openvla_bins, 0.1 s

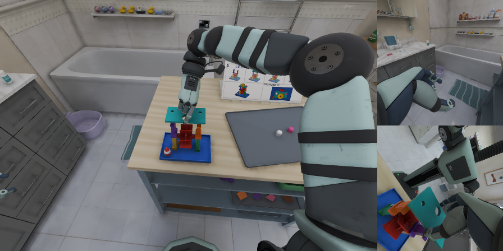R -8 -38 491, -25 63 73, -7 74 -67, 41, tips 12 3 105, 13 75 105, 5 38 52, -9 36 47. L -466 148 398, 46 2 89, 79 45 -42, 30, tips 13 -10 104, 12 -69 105, 5 -36 62, -9 -34 55. Base. Head -12 48. Camera 548, 0 -67 -74

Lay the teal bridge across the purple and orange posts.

128 131 130 128 127 129 83 128 128 128 128 128 128 128 128 128 128 128 128 128 128 128 128 128 128 97 128 128 128 128 128 128 128 128 128 128 128 128 128 128 128 128 128
